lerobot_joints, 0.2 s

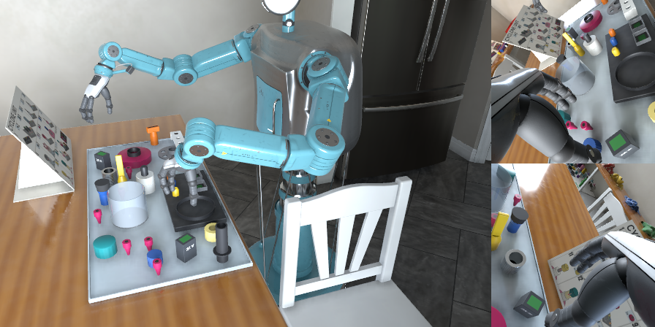R joints 70 21 -20 60 49 -83 -28, 668 -255 220, 0 0 -100, 80 60 -1, 73, tips 15 3 124, 21 91 125, 4 91 125. L joints 65 57 -45 83 97 -79 -48, 532 332 209, -1 1 -100, -43 91 1, 73, tips 15 -3 124, 21 -91 125, 4 -91 125. Torso joints 290. Base. Camera 728 1234 804, -33 -81 -49, -92 38 0
{"right_j1.pos": 69.5, "right_j2.pos": 21.5, "right_j3.pos": -20.5, "right_j4.pos": 59.6, "right_j5.pos": 49.4, "right_j6.pos": -83.4, "right_j7.pos": -27.7, "right_grip.pos": 76, "right_thumb_x.pos": 15.1, "right_thumb_y.pos": 2.7, "right_thumb_z.pos": 124.2, "right_index_x.pos": 21.1, "right_index_y.pos": 91.2, "right_index_z.pos": 125.1, "right_middle_x.pos": 4.1, "right_middle_y.pos": 90.9, "right_middle_z.pos": 125.3, "left_j1.pos": 65.1, "left_j2.pos": 57.0, "left_j3.pos": -44.5, "left_j4.pos": 82.8, "left_j5.pos": 97.3, "left_j6.pos": -79.1, "left_j7.pos": -47.6, "left_grip.pos": 76, "left_thumb_x.pos": 15.3, "left_thumb_y.pos": -2.9, "left_thumb_z.pos": 124.4, "left_index_x.pos": 21.1, "left_index_y.pos": -91.2, "left_index_z.pos": 125.3, "left_middle_x.pos": 4.1, "left_middle_y.pos": -91.0, "left_middle_z.pos": 125.3, "t1.pos": 290.2, "forward.pos": 0.0, "left.pos": 0.0, "turn_left.pos": 0.0}

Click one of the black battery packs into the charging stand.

{"right_j1.pos": 69.4, "right_j2.pos": 22.3, "right_j3.pos": -20.1, "right_j4.pos": 62.9, "right_j5.pos": 49.7, "right_j6.pos": -84.7, "right_j7.pos": -26.3, "right_grip.pos": 76, "right_thumb_x.pos": 14.7, "right_thumb_y.pos": 2.6, "right_thumb_z.pos": 124.4, "right_index_x.pos": 21.1, "right_index_y.pos": 91.3, "right_index_z.pos": 125.1, "right_middle_x.pos": 4.1, "right_middle_y.pos": 91.1, "right_middle_z.pos": 125.3, "left_j1.pos": 64.6, "left_j2.pos": 57.9, "left_j3.pos": -42.4, "left_j4.pos": 85.1, "left_j5.pos": 97.1, "left_j6.pos": -79.6, "left_j7.pos": -46.6, "left_grip.pos": 76, "left_thumb_x.pos": 15.4, "left_thumb_y.pos": -2.7, "left_thumb_z.pos": 124.3, "left_index_x.pos": 21.1, "left_index_y.pos": -91.8, "left_index_z.pos": 125.6, "left_middle_x.pos": 4.1, "left_middle_y.pos": -91.6, "left_middle_z.pos": 125.3, "t1.pos": 266.5, "forward.pos": -0.1, "left.pos": 0.0, "turn_left.pos": 0.0}
